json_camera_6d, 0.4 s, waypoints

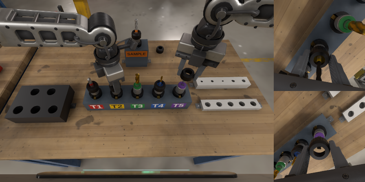R 166 -57 437, 0 54 84, 91 35 -22, 41. L -79 -24 481, 0 54 84, 42 76 -49, 41. Base. Head 0 57. Camera 517, 0 -54 -84
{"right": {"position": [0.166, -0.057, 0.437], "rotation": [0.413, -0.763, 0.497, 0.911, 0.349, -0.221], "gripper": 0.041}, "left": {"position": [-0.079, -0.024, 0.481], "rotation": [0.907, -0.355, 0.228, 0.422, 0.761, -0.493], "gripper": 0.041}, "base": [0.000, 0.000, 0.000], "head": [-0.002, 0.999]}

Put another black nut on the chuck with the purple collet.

{"right": {"position": [0.166, -0.032, 0.476], "rotation": [0.413, -0.763, 0.497, 0.911, 0.349, -0.221], "gripper": 0.031}, "left": {"position": [-0.079, -0.024, 0.484], "rotation": [0.906, -0.356, 0.228, 0.423, 0.761, -0.493], "gripper": 0.031}, "base": [0.000, 0.000, 0.000], "head": [-0.001, 0.997]}
